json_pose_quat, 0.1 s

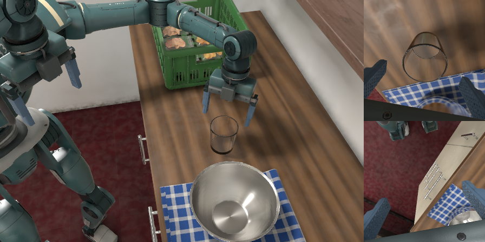R 285 47 1251, 0 0 -100, 0 100 0, 110. L 505 380 1033, 2 -17 -99, 98 18 -1, 110. Camera 748 -182 1701, -38 54 -75, 83 56 -1
{"right": {"position": [0.285, 0.047, 1.251], "rotation": [0.000, 0.000, 1.000, 0.000], "gripper": 0.110}, "left": {"position": [0.505, 0.380, 1.033], "rotation": [0.063, 0.636, 0.767, -0.059], "gripper": 0.110}}

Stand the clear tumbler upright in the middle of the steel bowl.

{"left": {"position": [0.505, 0.381, 1.029], "rotation": [0.063, 0.634, 0.768, -0.059]}}
